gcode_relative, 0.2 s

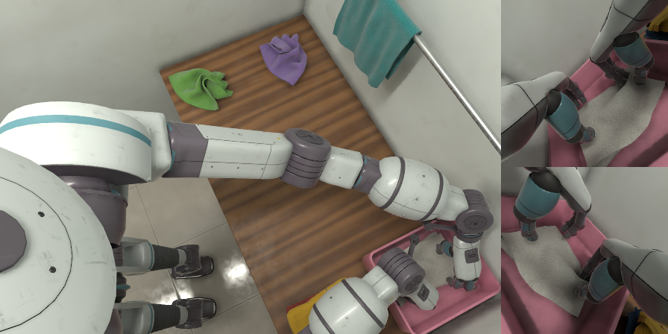R 750 -73 34, -2 6 -100, 73 -68 -5, 11, tips 22 34 154, 30 66 155, 6 65 154. L 876 -17 61, 11 0 -99, -18 98 -2, 63, tips 21 -16 153, 30 -100 154, 6 -99 154. Base. Camera 294 -39 1148, 3 33 -94, 100 -9 0

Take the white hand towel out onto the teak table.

T1 G91 G1 X0.0 Y0.0 Z0.0 A0.0 B0.0 C0.0 S0.0
T2 G91 G1 X-0.1 Y0.5 Z-2.1 A0.0 B0.0 C0.0 S62.9
